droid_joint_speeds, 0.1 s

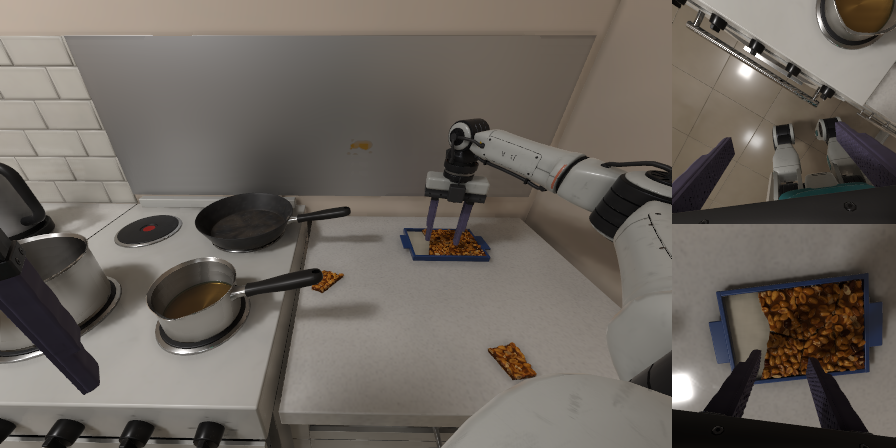R joints 94 80 -89 67 -91 95 43, 409 -631 50, 0 0 -100, -82 -57 0, 58. L joints 129 30 -95 105 -54 95 -105, 361 95 228, 0 0 -100, 0 -100 0, 128. Torso joints 321. Base. Head -39 32. Camera 140 -57 443, 66 -54 -53, -63 -78 0

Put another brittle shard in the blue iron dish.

[0.00, 0.62, 0.10, 1.08, 0.08, 0.09, 1.21, 0.39, -0.01, 0.00, -0.01, -0.01, -0.01, 0.00, -0.02, 0.00, 0.000, 0.000, 0.000, 0.00, 0.00, 0.00]
